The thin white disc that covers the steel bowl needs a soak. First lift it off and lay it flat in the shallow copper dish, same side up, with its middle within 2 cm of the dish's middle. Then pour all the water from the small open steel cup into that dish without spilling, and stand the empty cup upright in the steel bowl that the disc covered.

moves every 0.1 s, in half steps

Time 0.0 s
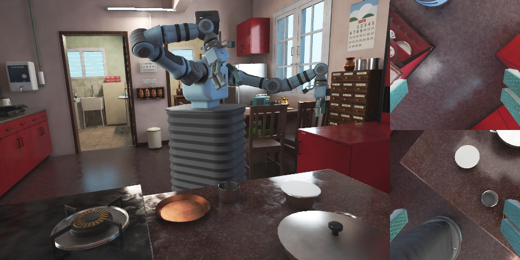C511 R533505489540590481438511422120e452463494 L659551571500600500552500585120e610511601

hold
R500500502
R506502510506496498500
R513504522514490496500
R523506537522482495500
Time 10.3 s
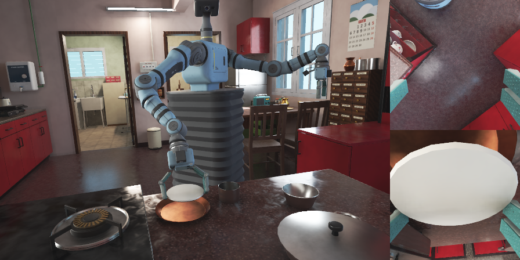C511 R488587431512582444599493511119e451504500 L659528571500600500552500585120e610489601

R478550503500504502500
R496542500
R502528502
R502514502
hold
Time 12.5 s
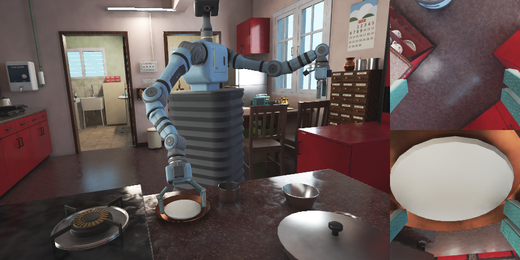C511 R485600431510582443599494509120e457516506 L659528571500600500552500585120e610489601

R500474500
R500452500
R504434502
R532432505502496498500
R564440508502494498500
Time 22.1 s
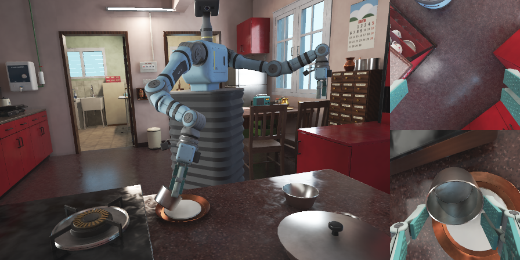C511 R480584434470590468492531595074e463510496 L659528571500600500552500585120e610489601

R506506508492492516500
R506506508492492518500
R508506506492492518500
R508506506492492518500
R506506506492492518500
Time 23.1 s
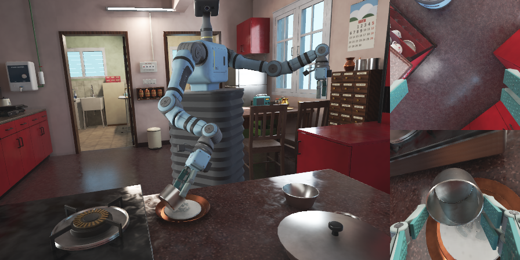C511 R484587437449569449467539586074e474526507 L659528571500600500552500585120e610489601

R506502504490494516500
R506500504490494516500
R506500504488494518500
R506502504486494520500
R506502504484494520500
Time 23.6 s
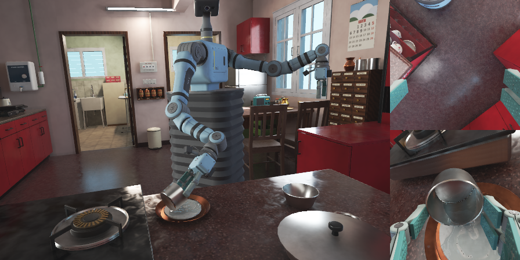C511 R485588438442554438455542579074e481532513 L659528571500600500552500585120e610489601

R506502502483492522500
R506502502483492524500
R506500502486494518500
R504500502492496510500
R502500500
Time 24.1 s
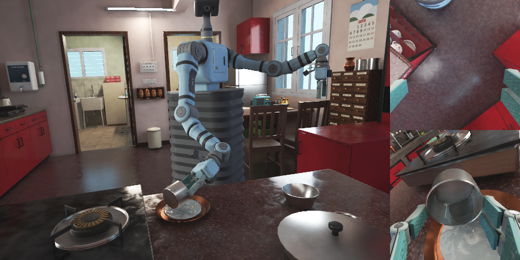C511 R486588438439536429444543570074e489535517 L659528571500600500552500585120e610489601

hold
hold
hold
hold
hold
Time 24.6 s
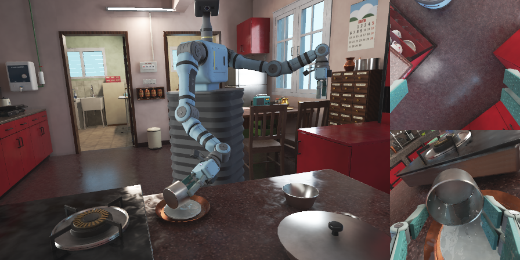C511 R487588438439535429443543570074e489535517 L659528571500600500552500585120e610489601

R498498500
R498498500498500502500
hold
R500500502500500500500
hold
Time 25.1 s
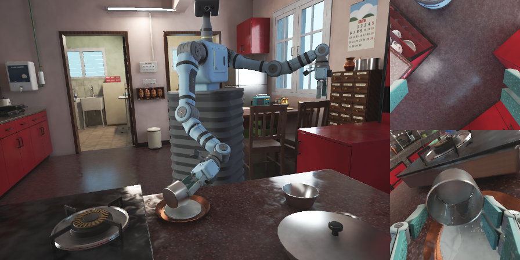C511 R486588438439534429443543570074e489535517 L659528571500600500552500585120e610489601

hold
R498494500502502496500
R496488500506504492500
R494480498512506484500
R496470498517508476500
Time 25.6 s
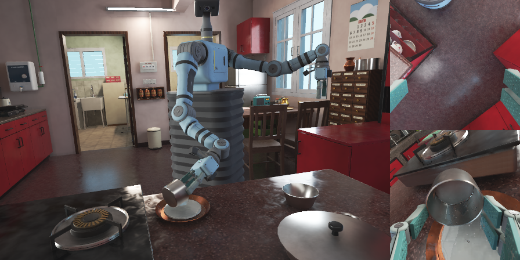C511 R486586438439542432448543573074e484534516 L659528571500600500552500585120e610489601

R508462500517512468500
R528456501517516462500
R560454501513520456500
R588458502505524454500
R604464504503528450500
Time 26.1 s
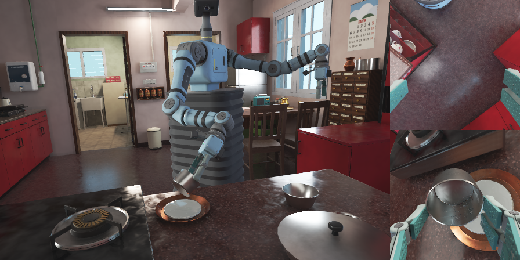C511 R498575438452570448477548585074e479527506 L659528571500600500552500585120e610489601

R608470505501528450500
R606476505501528450500
R606480505501528448500
R608482505501528448500
R608484505503528448500
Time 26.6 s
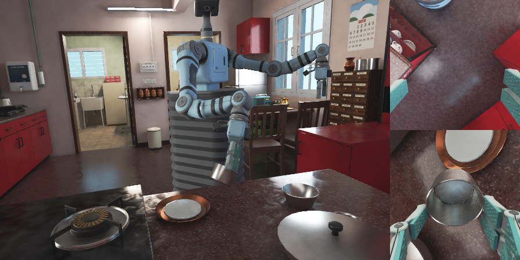C511 R524569440474587458519547586074e493525500 L659528571500600500552500585120e610489601

R608486505503528448500
R606488505501526448500
R610490505501526448500
R608494505501528448500
R606496505501528448500
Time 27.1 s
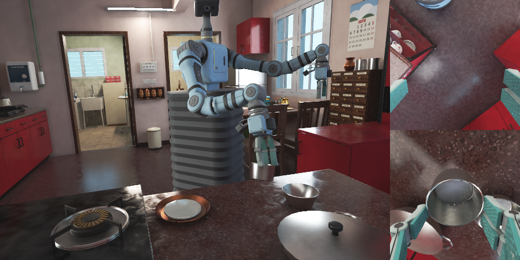C511 R556566441509592463562524575074e505524500 L659528571500600500552500585120e610489601

R606500505501526448500
R596506504501524452500
R586512504499522458500
R566520504499518466500
R544526503501512476500
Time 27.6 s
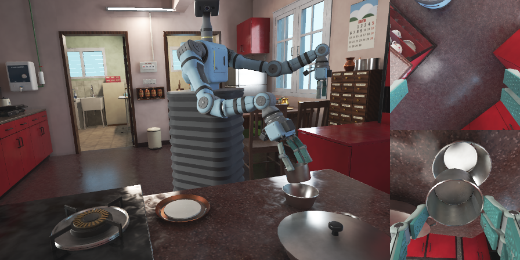C511 R578568442534585459580497560074e514525505 L659528571500600500552500585120e610489601

R522528503
R506524500500502496500
R500516502
hold
hold
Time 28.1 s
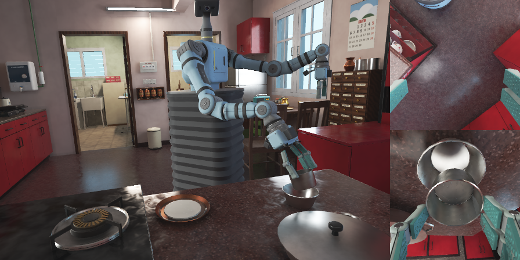C511 R582574442539582458581490557074e515525506 L659528571500600500552500585120e610489601

hold
hold
hold
hold
hold
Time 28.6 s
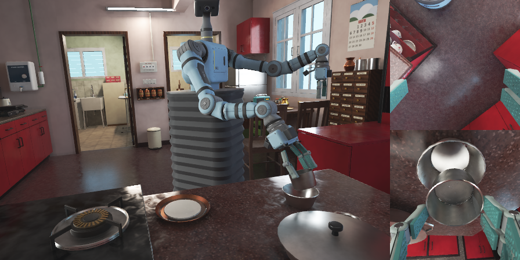C511 R582574442539582458581490557074e515525506 L659528571500600500552500585120e610489601

hold
hold
hold
hold
hold
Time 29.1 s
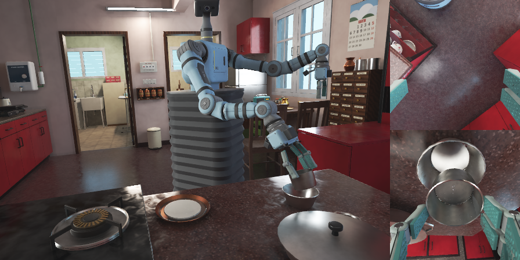C511 R582574442539582458581490557074e515525506 L659528571500600500552500585120e610489601

hold
hold
hold
hold
hold
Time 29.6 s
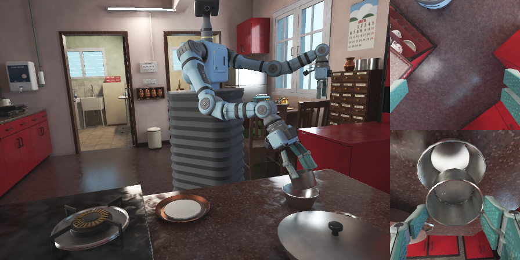C511 R582574442539582458581490557074e515525506 L659528571500600500552500585120e610489601

hold
hold
hold
hold
hold
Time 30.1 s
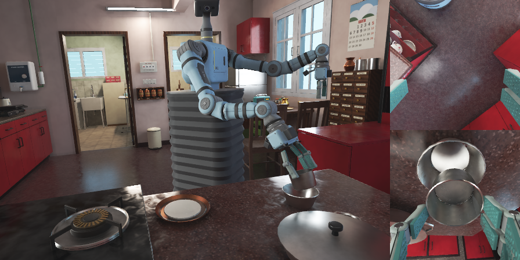C511 R582574442539582458581490557074e515525506 L659528571500600500552500585120e610489601

hold
hold
hold
hold
hold
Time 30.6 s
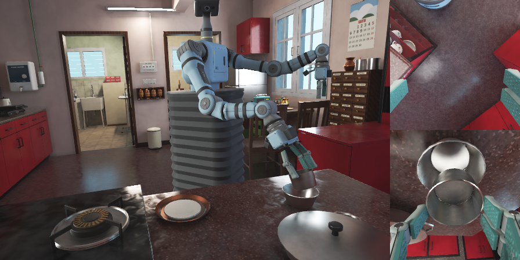C511 R582574442539582458581490557074e515525506 L659528571500600500552500585120e610489601

hold
hold
hold
hold
hold
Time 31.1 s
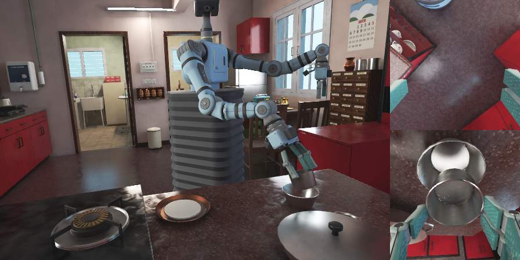C511 R582574442539582458581490557074e515525506 L659528571500600500552500585120e610489601

hold
hold
hold
hold
hold
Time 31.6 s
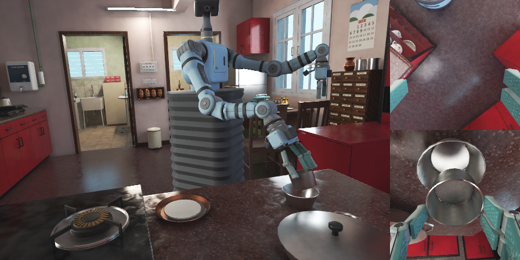C511 R582574442539582458581490557074e515525506 L659528571500600500552500585120e610489601

hold
hold
hold
hold
hold
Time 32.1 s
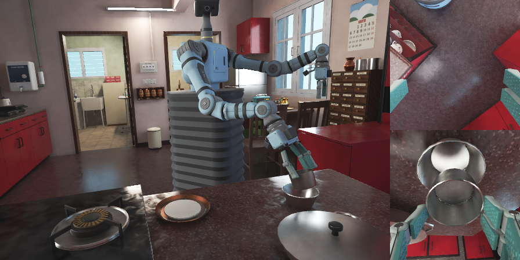C511 R582574442539582458581490557074e515525506 L659528571500600500552500585120e610489601

hold
hold
hold
hold
hold
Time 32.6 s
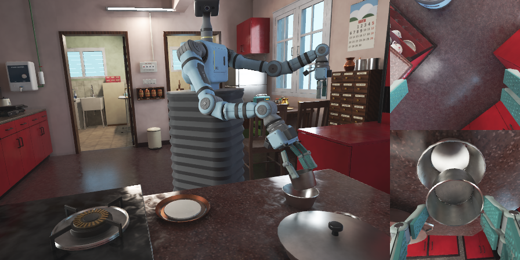C511 R582574442539582458581490557074e515525506 L659528571500600500552500585120e610489601

hold
hold
hold
hold
hold
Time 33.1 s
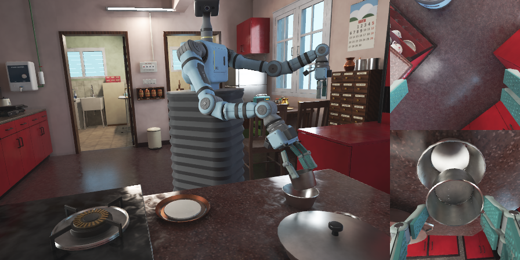C511 R582574442539582458581490557074e515525506 L659528571500600500552500585120e610489601

hold
hold
hold
hold
hold
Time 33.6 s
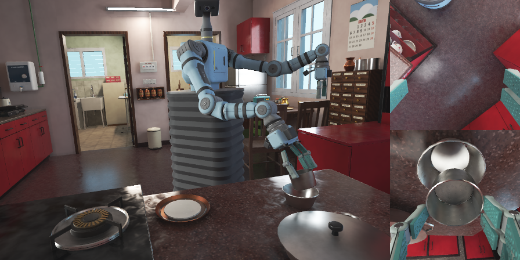C511 R582574442539582458581490557074e515525506 L659528571500600500552500585120e610489601

hold
hold
hold
hold
hold
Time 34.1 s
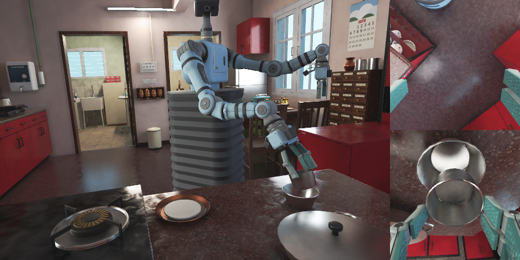C511 R582574442539582458581490557074e515525506 L659528571500600500552500585120e610489601

hold
hold
hold
hold
hold
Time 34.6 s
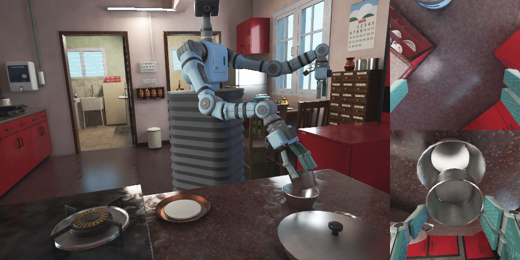C511 R582574442539582458581490557074e515525506 L659528571500600500552500585120e610489601

hold
hold
hold
hold
hold
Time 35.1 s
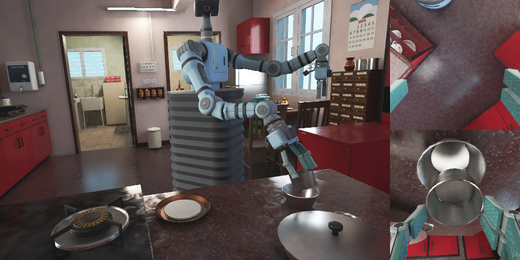C511 R582574442539582458581490557074e515525506 L659528571500600500552500585120e610489601

hold
hold
hold
hold
hold
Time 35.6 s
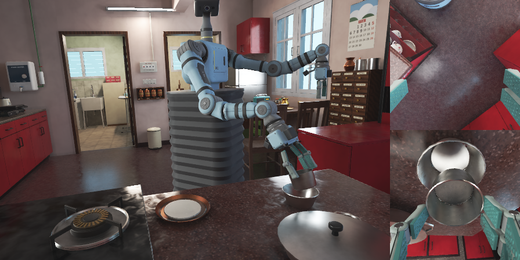C511 R582574442539582458581490557074e515525506 L659528571500600500552500585120e610489601

hold
hold
hold
hold
hold
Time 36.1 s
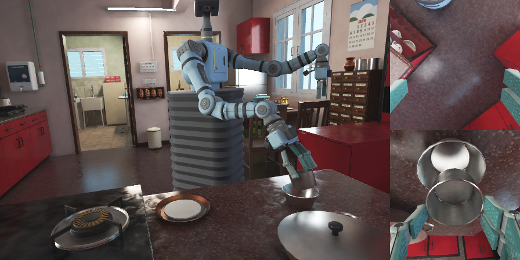C511 R582574442539582458581490557074e515525506 L659528571500600500552500585120e610489601

hold
hold
hold
hold
hold
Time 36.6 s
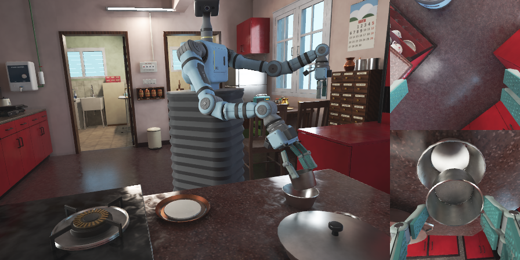C511 R582574442539582458581490557074e515525506 L659528571500600500552500585120e610489601

hold
hold
hold
hold
hold
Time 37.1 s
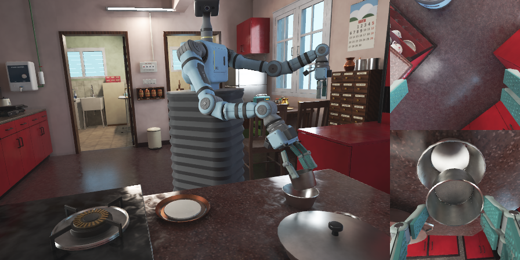C511 R582574442539582458581490557074e515525506 L659528571500600500552500585120e610489601

hold
hold
hold
hold
hold
